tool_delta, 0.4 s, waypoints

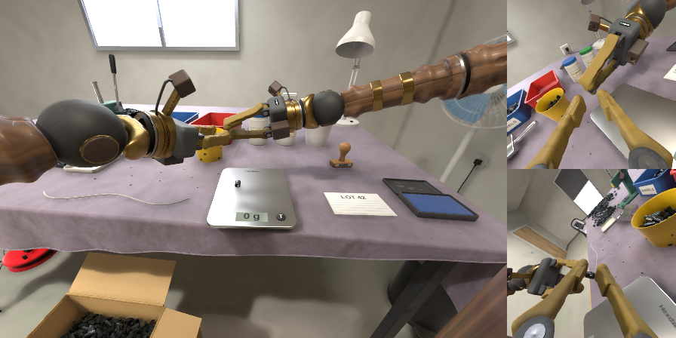R -47 119 404, -98 21 -2, 18 87 47, 13. L -76 121 365, 50 27 82, 83 13 -55, 21. Camera 1044, 1 48 88, 100 -1 0

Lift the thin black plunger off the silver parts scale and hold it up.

R500500500500500500495 L502500524500500500500
